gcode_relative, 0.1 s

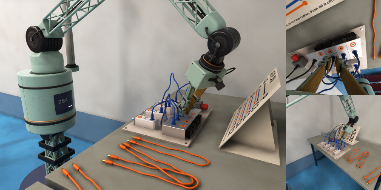R 821 86 891, -42 23 -88, -48 -88 0, 20. Base. Camera 1077 -735 1208, -48 83 -29, 87 50 0

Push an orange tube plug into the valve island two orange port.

G91 G1 X8.5 Y-4.5 Z18.2 A-0.7 B0.2 C0.0 S19.6
